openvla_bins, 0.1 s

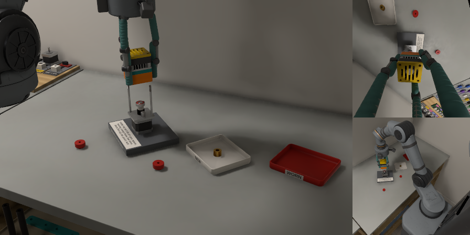R -89 -101 1010, 3 89 45, -37 43 -83, 60. Base. Camera 535, -3 -89 -46

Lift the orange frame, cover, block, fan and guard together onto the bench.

123 125 129 128 128 128 103 128 128 128
